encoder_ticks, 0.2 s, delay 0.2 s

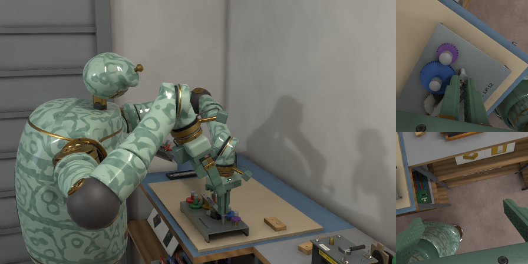R joints 112 75 -62 131 146 -122 81, 399 -293 316, 39 14 -91, 34 -94 0, 110. L joints 115 19 -112 104 124 -84 55, 454 54 94, 0 0 -100, -77 -64 0, 8. Torso joints 270. Base. Camera 363 -1293 680, 1 97 -24, 100 -1 0
3324,2900,1347,3536,3707,661,2970,110,3354,2267,778,3235,3456,1093,2674,8,270,0,0,2048

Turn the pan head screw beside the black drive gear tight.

3324,2901,1347,3537,3707,661,2970,110,3270,2291,876,3237,3432,981,2141,0,270,0,0,2048
